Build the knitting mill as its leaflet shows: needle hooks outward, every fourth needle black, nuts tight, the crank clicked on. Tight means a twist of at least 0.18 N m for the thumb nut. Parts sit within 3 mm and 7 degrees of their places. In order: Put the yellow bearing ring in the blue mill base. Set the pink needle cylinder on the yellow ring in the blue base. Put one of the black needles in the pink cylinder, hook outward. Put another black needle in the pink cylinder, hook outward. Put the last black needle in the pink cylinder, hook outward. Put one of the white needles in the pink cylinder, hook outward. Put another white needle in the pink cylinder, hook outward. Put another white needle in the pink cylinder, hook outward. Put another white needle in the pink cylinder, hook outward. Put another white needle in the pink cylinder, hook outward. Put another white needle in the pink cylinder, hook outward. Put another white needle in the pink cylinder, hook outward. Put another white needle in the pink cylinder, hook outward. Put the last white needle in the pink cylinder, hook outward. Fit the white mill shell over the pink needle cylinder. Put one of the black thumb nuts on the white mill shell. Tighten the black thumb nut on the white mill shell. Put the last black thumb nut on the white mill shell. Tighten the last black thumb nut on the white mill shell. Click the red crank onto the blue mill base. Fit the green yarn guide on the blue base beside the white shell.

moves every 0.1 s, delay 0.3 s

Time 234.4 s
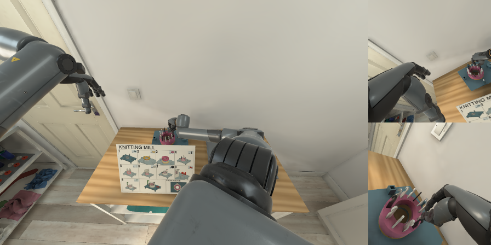C542 R482661407494599514450485585000t524536625i524558624m506544575r487541567e567594327 L418564351500600500514500401096t517513622i529394623m506393625r482393621e417546241 E442542

R499499502500495500500
R499500502500496500500i500501500
Rt500499500i500502501
R500500500i500503501
Ri500504501
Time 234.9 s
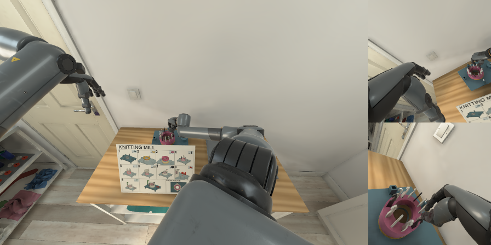C542 R481661407493599513444485582000t524536625i524558624m506544575r487541567e567591329 L418564351500600500514500401096t517513622i529394623m506393625r482393621e417546241 E442542

hold
hold
Ri500501500
hold
Ri500499500
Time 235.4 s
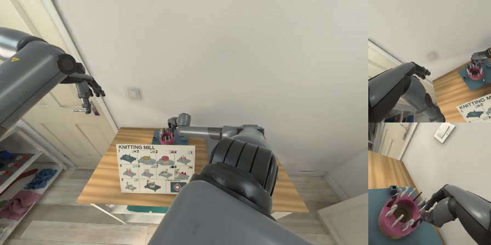C542 R481661408493599513444485581001t524535625i525560625m506544575r487541567e567591329 L418564351500600500514500401096t517513622i529394623m506393625r482393621e417546241 E442542

Ri500498500
Ri500498500
R500500500500499500500
R500500500500498500500i500501500
R499500500500498500500i500501500
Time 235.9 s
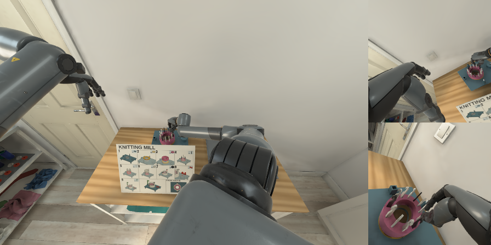C542 R481661408493599513444485581000t524535624i525558625m506544575r487541567e567591329 L418564351500600500514500401096t517513622i529394623m506393625r482393621e417546241 E442542

R499499501500498500500
R499499501500498500500
Ri500502500
R500499500
R500498500i500503501
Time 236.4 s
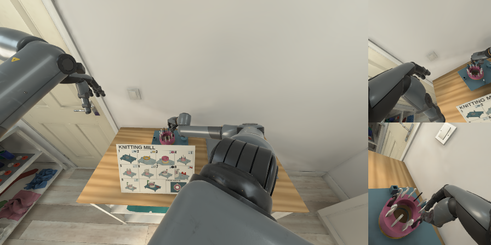C542 R481661408492599513441485579000t524535625i525558624m506544575r487541567e567590330 L418564351500600500514500401096t517513622i529394623m506393625r482393621e417546241 E442542

R499496500i500503501
R499494500i500502501
R500492500
R501491500i500499500
R500491499
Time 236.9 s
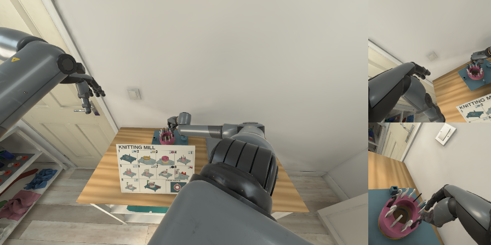C542 R481659408492599513441485579001t524535625i525560625m506544575r487541567e567589330 L418564351500600500514500401096t517513622i529394623m506393625r482393621e417546241 E442542

R500492499
R500494500
R500497500
hold
hold
